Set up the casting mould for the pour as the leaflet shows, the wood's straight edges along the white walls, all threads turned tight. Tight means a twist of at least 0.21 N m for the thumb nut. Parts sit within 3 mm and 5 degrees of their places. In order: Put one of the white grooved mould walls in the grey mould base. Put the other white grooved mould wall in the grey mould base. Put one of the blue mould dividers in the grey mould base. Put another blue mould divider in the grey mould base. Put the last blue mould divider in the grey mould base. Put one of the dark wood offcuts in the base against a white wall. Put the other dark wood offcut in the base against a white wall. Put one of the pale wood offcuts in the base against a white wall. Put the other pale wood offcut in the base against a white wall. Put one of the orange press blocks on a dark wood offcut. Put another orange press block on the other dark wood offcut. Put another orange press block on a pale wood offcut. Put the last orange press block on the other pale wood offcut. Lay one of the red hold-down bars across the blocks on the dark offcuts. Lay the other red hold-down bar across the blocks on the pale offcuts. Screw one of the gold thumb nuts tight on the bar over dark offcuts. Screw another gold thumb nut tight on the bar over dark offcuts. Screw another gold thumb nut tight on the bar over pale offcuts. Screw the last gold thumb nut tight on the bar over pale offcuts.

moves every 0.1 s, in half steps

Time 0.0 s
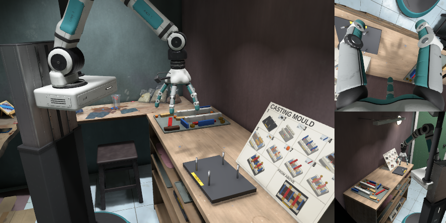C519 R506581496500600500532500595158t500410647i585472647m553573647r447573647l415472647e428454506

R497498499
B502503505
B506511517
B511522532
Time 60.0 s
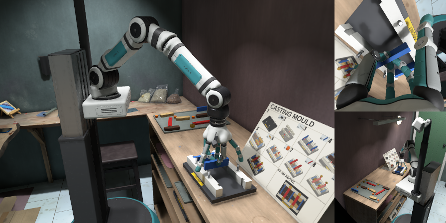C519 R541627459500600500466500594009t500488647i595470644m507511645r493510646l411471645e474506509

Rm499491495r501489494
R499496503
R498496505
hold
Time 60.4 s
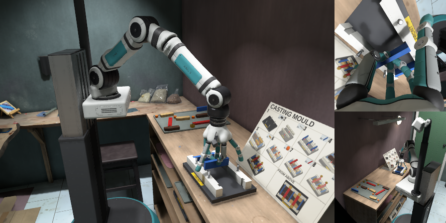C519 R541627459500600500466500594009t500488647i595470644m507510645r493510645l411471645e474506509

hold
Rt500514491m500491496r500489495
hold
R498496501507500502500
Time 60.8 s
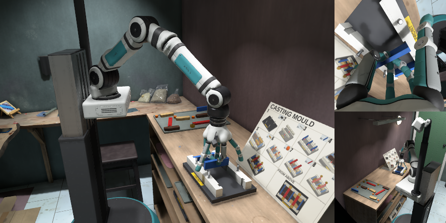C519 R541627459500600500466500594009t500487647i595470644m507510645r493510645l411471645e474506509

R498494501518498504500
R498496501520496503500
R498498501511498502500
hold
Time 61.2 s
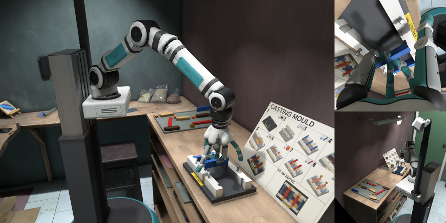C519 R541627460498599512465488593009t500487647i595470643m507510645r493510645l411471645e475510506

Rt500515491m501491497
hold
hold
R497496503492500496500
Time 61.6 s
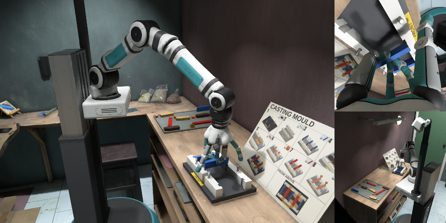C519 R541627460498599512465488593009t500487647i595470643m507510645r493510645l411471645e475510506

R497494503483500493500
R498494505478500493500
R498494505478500493500
Rr499489496
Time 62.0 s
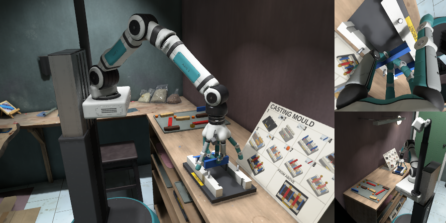C519 R541626460503600496465504594009t500487647i595470643m507510645r493510645l411471645e473504511

hold
hold
hold
hold
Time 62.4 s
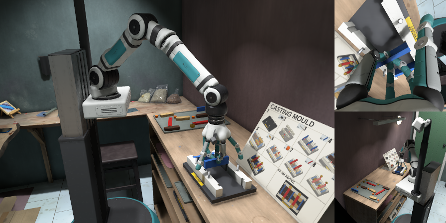C519 R541626460503600496465504594009t500487647i595470643m507510645r493510646l411471645e473503511

hold
R497498499
R497498499498500501500m502491497
hold
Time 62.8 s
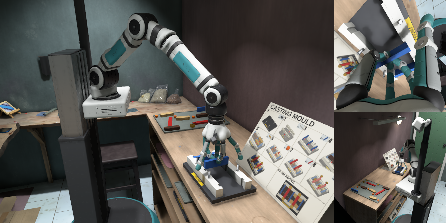C519 R541626459502600496465505594009t500487647i595470643m507510646r493510646l411471645e473503511

hold
R498500501511500502500
R497504499522498507500
R501506496524498508500
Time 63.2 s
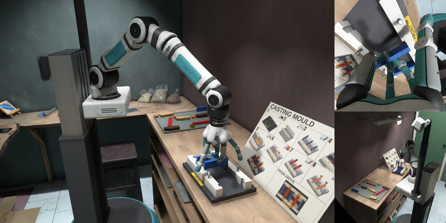C519 R541627460499600506464494593009t500487647i595469643m507510646r493510646l411471645e474507509

R501506496522500507500
R499504498512500504500
R498504501504500501500
R498504501t500516490m503492497r498489495
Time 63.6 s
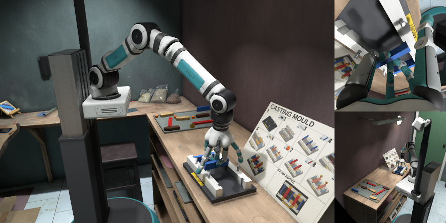C519 R541628459497599514465486592009t500487647i595469643m507510646r493510646l411471645e476512505

hold
R499504498
R499504496
R499504496
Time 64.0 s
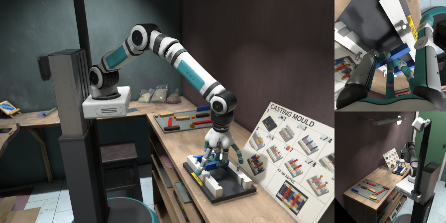C519 R541629458497599514465485592009t500487647i595469643m507510645r493510645l411471645e476513504

R499500498496500499500
R499498503488500496500
R496500508483500493500
R493502511480500492500
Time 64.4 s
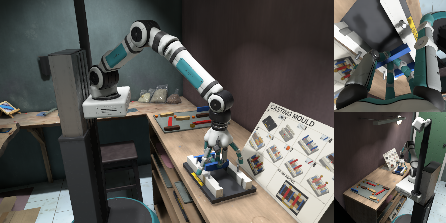C519 R541630459500600505464495593009t500487647i595469643m507510645r493510645l411471645e475510506

R494504513480500490500
R495502510487500494500
hold
hold
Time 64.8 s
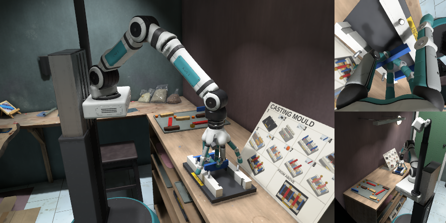C519 R541630460503600497464503593009t500487647i595469643m508510645r493510645l411471645e474506510

R498516501
R498530501498500501500
R498526501
R498512501
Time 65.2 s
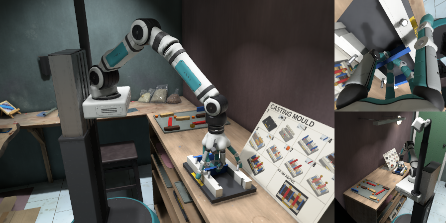C519 R541636460502600497464504593009t500487647i595469643m508510645r493510645l411471645e476508509

Rm504492498r497489496
hold
hold
Rt500509495i503499498m501496499r500495498
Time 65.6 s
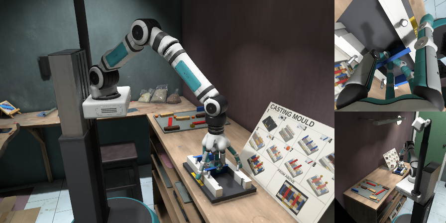C519 R541636460502600497464504593010t500488647i595469643m508511646r492510646l411471645e476508509

Rt500499500i501500500m500500499r501500500
Rm501500500r499500500
Rm501500500r499500500
Rt500500499m501501500r498501499
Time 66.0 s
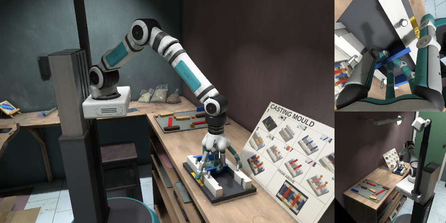C519 R541636460502600497464504593012t500485647i595470643m508511646r492511646l411471645e476508509

Rt500499499m502501500r498501500l498500499
Rt500496499i503499498m503503500r497503500l496499498
hold
Rt500498500i505498497l494498497
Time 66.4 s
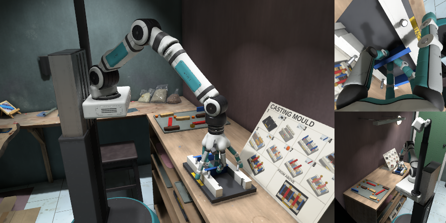C519 R541636460502600497464504593019t500482646i597469642m510514646r490513646l408470643e476508509

Ri509497493r500501501l490497494
Ri511496491m500500501l485495491
Ri508497493
Rl491497494
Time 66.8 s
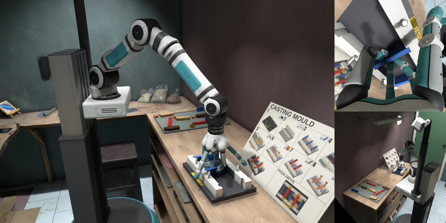C519 R541636460502600497464504593020t500482646i604466637m511515647r490514647l393465634e476508509

Ri504499496l494498495
R498480501i505498496
R498450501l497499497
R499434528
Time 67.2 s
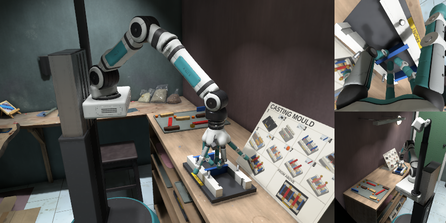C519 R541629460503600496464504593020t500482646i608465634m511514647r490514647l388464630e474506510

R502444576i504499496
R504460611500508500500t500499500i504499496m501501500r499501500
R503474626502522499500
R504484630503536501500i502499498
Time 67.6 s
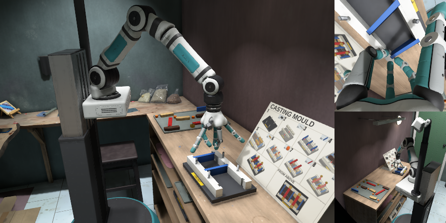C519 R542621484503600496475504597022t500481646i608465633m511515647r489515647l389464631e471495522

R504490630503546501500
R504492630503552501500
R503494628502558499500
R503496628502562499500i506498494
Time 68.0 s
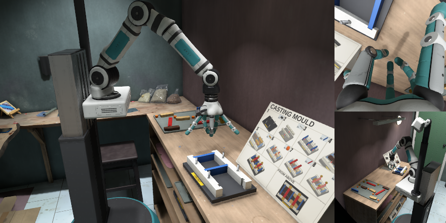C519 R544620513501600496517504599022t500481646i608465634m511515647r489515647l389464631e470490535

R503496628504566501500
R505498628504568501500i504499496
R505500628502570499500i504499496
R503500628502574499500
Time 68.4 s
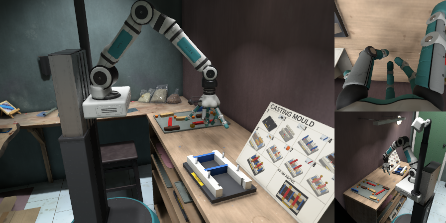C519 R545620541499600497564503577022t500481646i609464633m511515647r489515647l389464631e471489547

R503500628504576499500i504499496
R505500628504576499500
R505502628504576499500
R503504628504576499500
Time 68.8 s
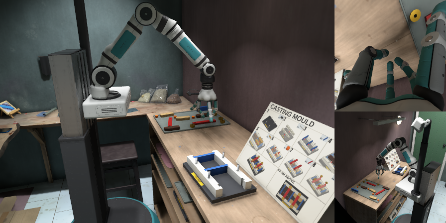C519 R547621570499600498596502529022t500481646i609465633m511515647r489515647l389464631e472490559

R505504628504578499500
R505504626504576499500
R505504626502574499500
R505506626502574499500
